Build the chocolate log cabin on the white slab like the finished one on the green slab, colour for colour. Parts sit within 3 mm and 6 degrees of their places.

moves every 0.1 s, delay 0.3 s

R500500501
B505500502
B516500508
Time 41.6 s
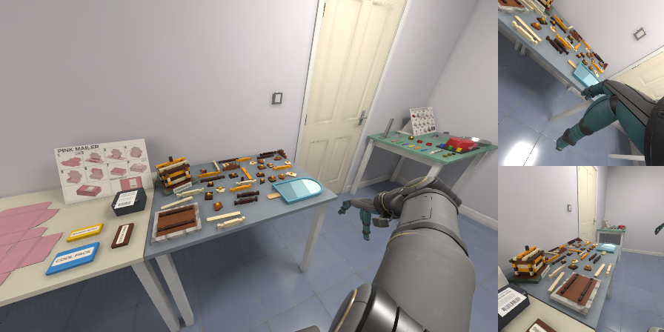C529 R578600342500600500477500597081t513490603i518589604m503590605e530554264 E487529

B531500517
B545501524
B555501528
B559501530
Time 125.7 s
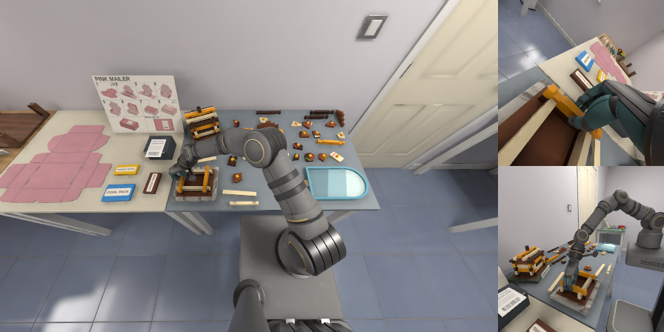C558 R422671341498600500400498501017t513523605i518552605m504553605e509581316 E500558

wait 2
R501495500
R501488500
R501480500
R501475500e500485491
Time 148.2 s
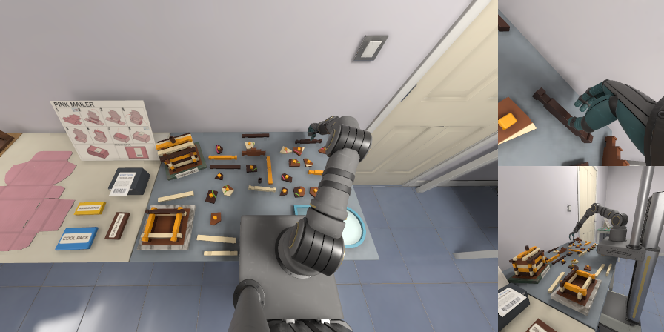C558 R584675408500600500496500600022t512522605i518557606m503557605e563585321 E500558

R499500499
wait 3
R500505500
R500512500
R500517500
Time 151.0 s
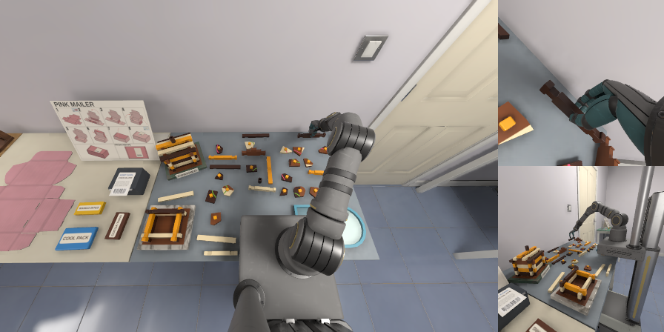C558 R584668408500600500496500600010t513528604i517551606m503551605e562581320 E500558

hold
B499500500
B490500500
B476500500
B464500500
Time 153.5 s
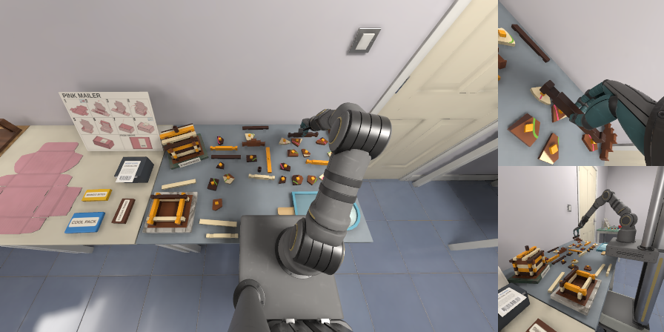C558 R564656395500600501497499600010t513528604i517551606m503551605e553564309 E500558

R445499463
R445499463
R445499463
R444499463
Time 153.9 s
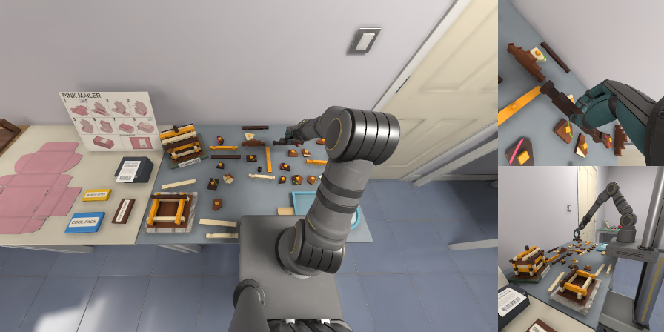C558 R544656382500600501496499600010t513528604i518550606m503551605e546555301 E500558

R444499463
R444499463
R443499464
R444499463
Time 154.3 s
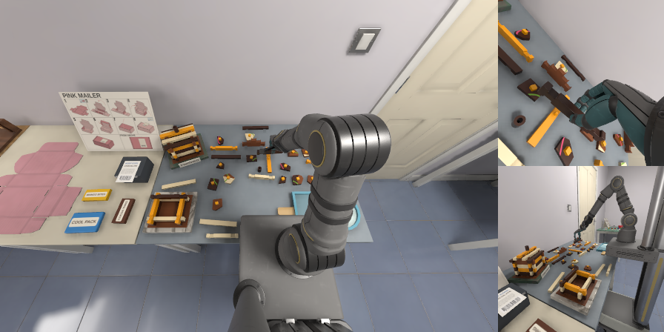C558 R524656369500600501497499600010t512528605i518550605m504551605e535551292 E500558

R444499462499500500500t502509498
R444499462
R444499463
R444499464
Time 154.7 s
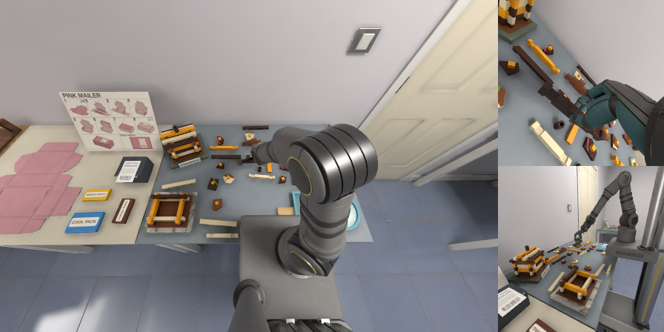C558 R504655356500600501497499600010t512528605i518550605m504551605e526549283 E500558

R444499463
R444499463
R445499463
R445498464
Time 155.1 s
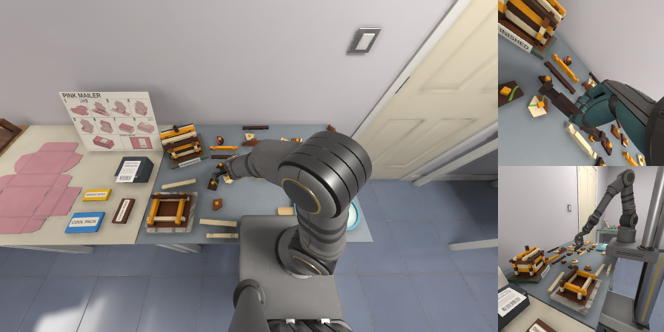C558 R484655342501600500497500600010t513528605i518550606m504551605e523548279 E500558

R445498464
R445498464e473511494
R444499463499500501500
R445498463
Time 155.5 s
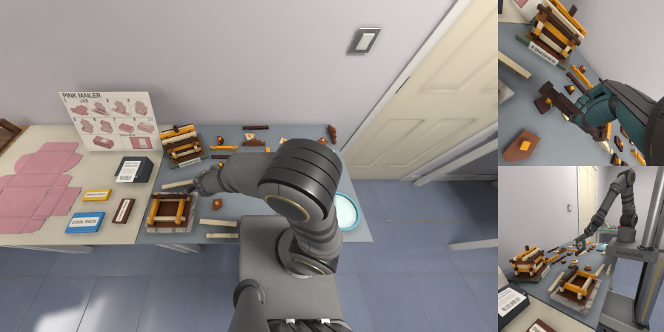C558 R464654329501600500497500600010t513528605i518550606m504551605e516550278 E500558

R445498464
R445498464
R445499464500500501500
R446499464
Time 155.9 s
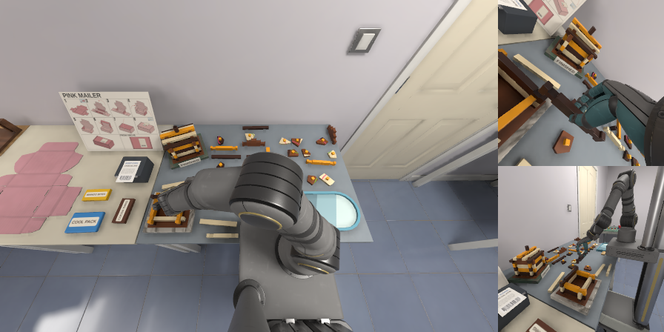C558 R444654316500600500497500600010t513528605i518550606m504551605e506555276 E500558

R449502466e467530489
R460510474
R473519482
R487520492
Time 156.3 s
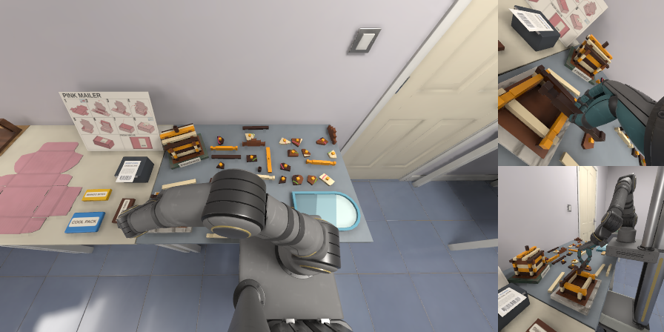C558 R424654303500600500497500600010t513528605i518550606m504551605e495563274 E500558

R495517498t502509497
R500510500
R501506501
hold
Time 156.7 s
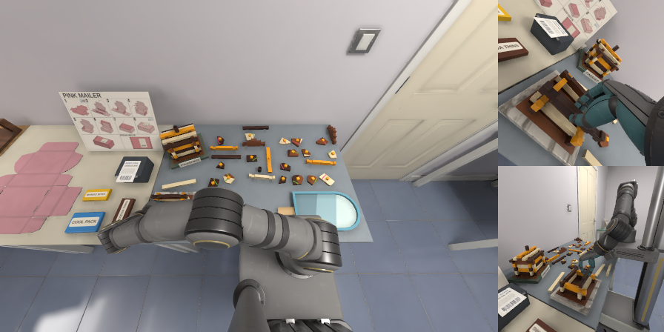C558 R414660296500600500497500600010t513528605i518550606m504551605e486573271 E500558

hold
hold
hold
hold
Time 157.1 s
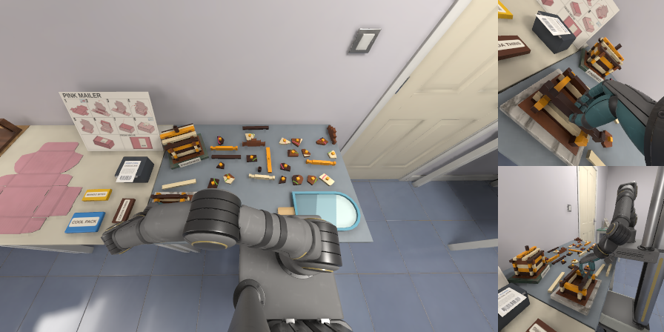C558 R414663296500600500497500600010t513528605i518550606m504551605e485574271 E500558

hold
hold
hold
hold
R502499502
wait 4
R501501501500502500500
R500504501500503500500
R500508501
R500510501
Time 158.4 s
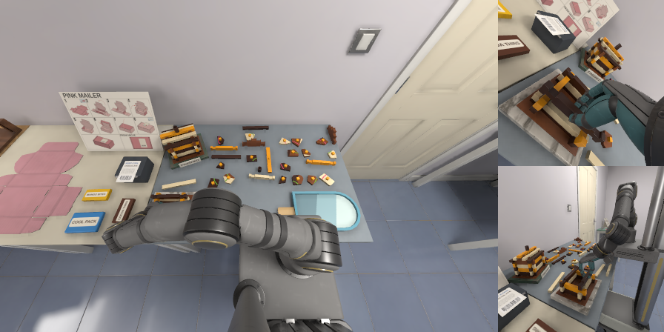C558 R414662297500600500497500600010t513528605i518550606m504551605e485574271 E500558

R501510501
R501508501
R501505501
hold
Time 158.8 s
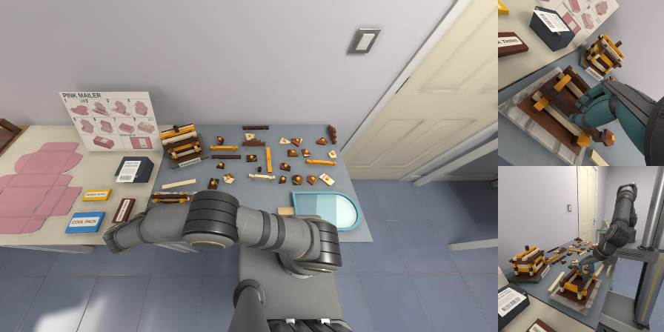C558 R414665297500600500500500600010t513528605i518550606m504551605e484576271 E500558

hold
hold
hold
hold
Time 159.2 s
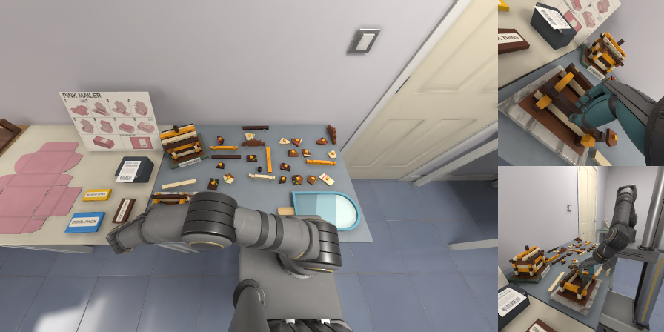C558 R414667297500600500500500600010t513528605i518550606m504551605e483577272 E500558

hold
Rt501505499i500497499m500499500
Rt500499500i500499500m500499500
Ri500501500m500501500
Rt500499500i500502500m500502500
Rt500498500i500503500m500503500
Rt500497500i500503500m500503500
Rt500496500i500505500m500504500
hold
R501499500
hold
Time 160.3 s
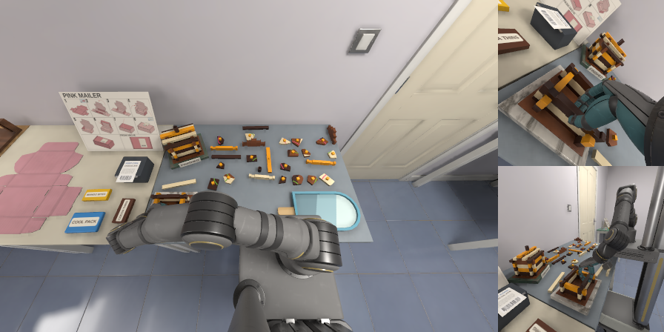C558 R414667297500600500500500600016t513525605i518553606m504554605e483577272 E500558

hold
hold
R501495501
R501488501
R508482504500500499500i500499500
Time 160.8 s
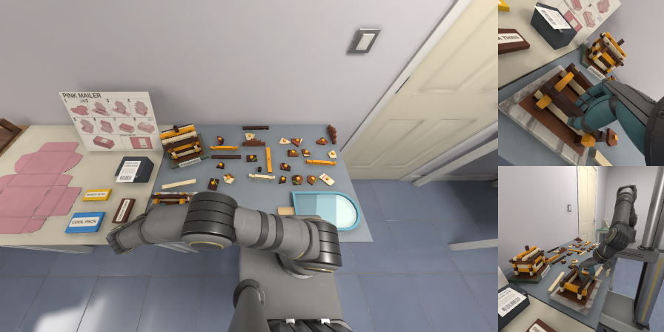C558 R414667297500600500500500600023t513522605i518557606m504557605e483577271 E500558

R519479510500501498500
R532482518500501497500
R545488525500502496500e523472505
R553496529500501495500e524474505
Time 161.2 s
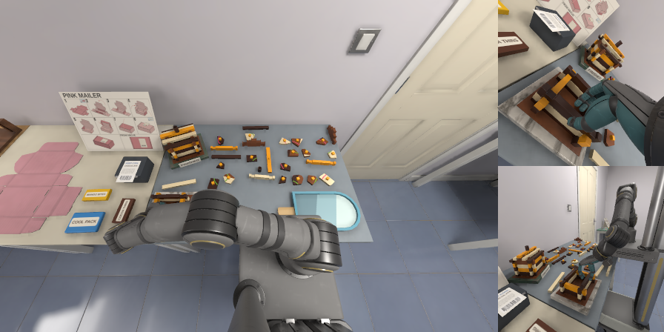C558 R415664297500600500500500600022t513522605i518557606m504557605e484575272 E500558

R557501531500502494500
R557503531499502494500
R557504531500502494500
R557504530500501494500
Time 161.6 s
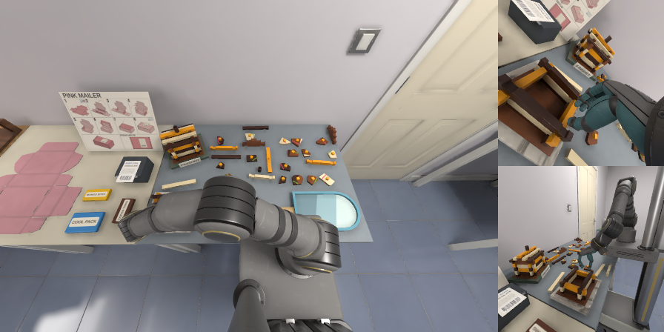C558 R429660304504600500501500600022t513522605i518556606m504557605e492566274 E500558

R558504530500501493500
R558504531499502493500
R557504531499502494500
R557505531500502494500e515492504
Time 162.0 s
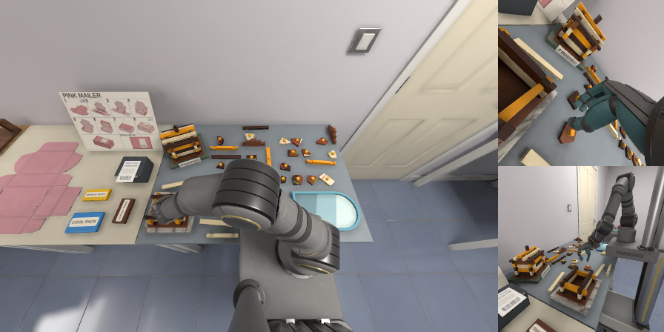C558 R449661315511599500503500600022t513522605i518556606m504557605e500559277 E500558

R557505531500502494500e513493504
R557504531500502494500
R558504531500502494500
R557504531500501494500
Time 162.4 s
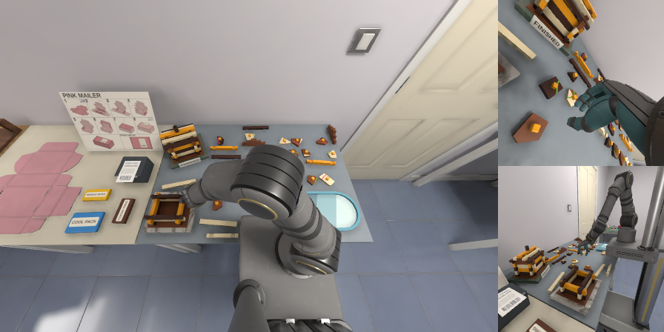C558 R469663326519598499505500600022t513522605i518556606m504557605e507555279 E500558

R557505531500501494500
R556505530499502494500
R556506529499502495500
R548510526500501495500
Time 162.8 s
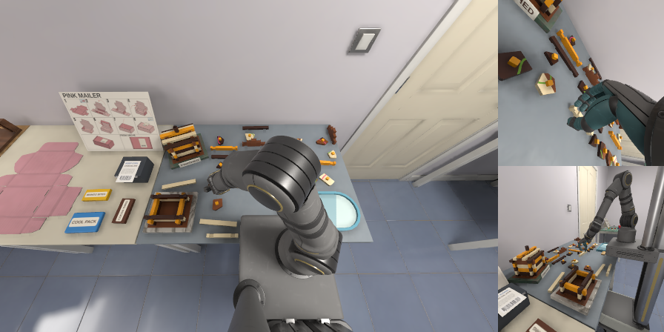C558 R490664337526597498507500600022t513522605i518556606m504557605e512553282 E500558

R537517519500501496500
R522521512e483514513
R511520506
R504515502
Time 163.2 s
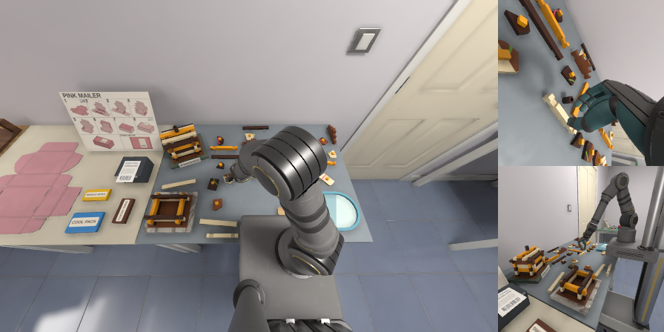C558 R509667347532595497509500600022t513522605i518556606m504557605e514554287 E500558

hold
hold
hold
hold
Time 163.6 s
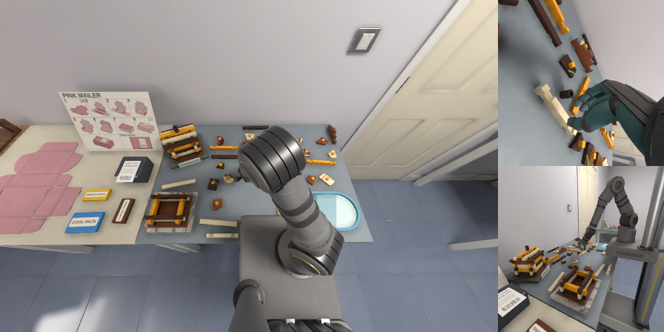C558 R515674350534594496510500600022t513522605i518556606m504557605e508559291 E500558

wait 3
R503502500t500502500i500499500m500498500
R506504500
R508507500
R508509500
